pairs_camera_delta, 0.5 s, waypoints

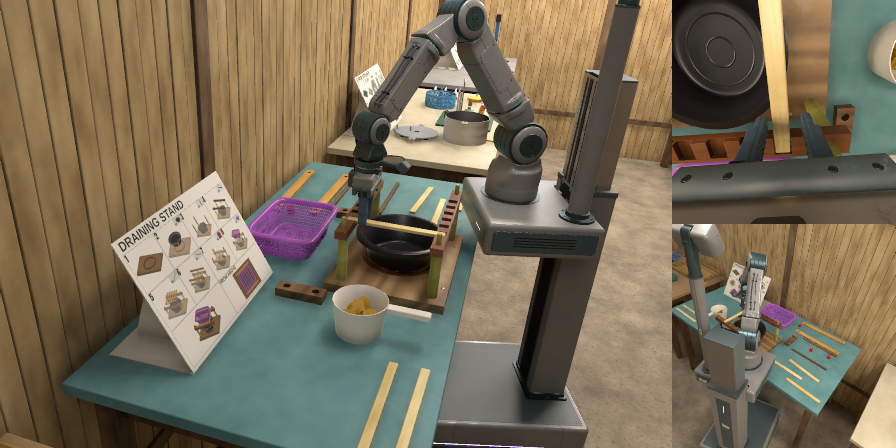R 72 -19 1424, -4 91 42, -29 39 -87, 38. Base. Camera 771, 4 -90 -43

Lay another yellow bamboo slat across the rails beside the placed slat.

position x=+20 y=+42 z=-106 rotation rx=-3.3 ry=-20.0 rz=-6.5 | base forward=+0 left=+0 turn_left=+0.0
